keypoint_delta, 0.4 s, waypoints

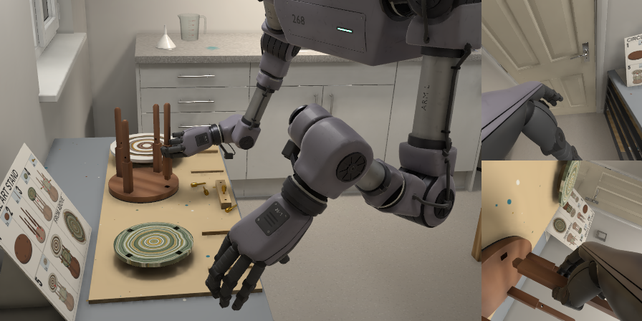R -201 671 1632, -88 27 39, -41 -1 -91, 16, tips 14 30 124, 22 61 126, 5 61 125, -12 42 57, -28 40 51. L 27 482 717, -5 96 28, 86 -10 50, 96, tips 15 12 123, 26 -105 124, 5 -106 125, -16 -106 122, -40 -102 103. Base. Camera 1629, 1 39 92, 100 -3 0

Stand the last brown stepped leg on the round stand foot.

R499507501494499487506500514t504534486i498481493m500483492r500499501l500500500 L500500500
